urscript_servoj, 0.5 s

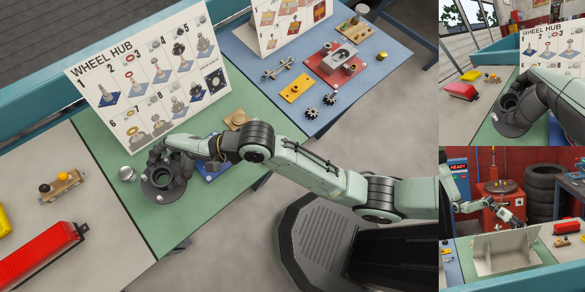R joints -12 22 95 13 -62 47, 753 241 133, 23 69 -69, 95 -32 0, 47, tips 16 22 148, 31 88 150, 7 89 150, -13 52 67. Torso joints 649. Camera 555 319 709, 18 -35 -92, -87 -49 1
servoj([-0.2138, 0.3913, 1.6653, 0.2205, -1.0871, 0.8231])
rq_move(150)
set_thumb([0.016, 0.022, 0.148])
set_index([0.031, 0.088, 0.150])
set_middle([0.007, 0.089, 0.150])
set_ring([-0.013, 0.052, 0.067])
set_torso([0.649])

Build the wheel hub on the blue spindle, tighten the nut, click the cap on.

servoj([-0.0547, 0.4037, 1.9167, 0.3377, -1.3727, 0.7648])
rq_move(183)
set_thumb([0.026, 0.064, 0.135])
set_index([0.029, 0.066, 0.144])
set_middle([0.007, 0.068, 0.142])
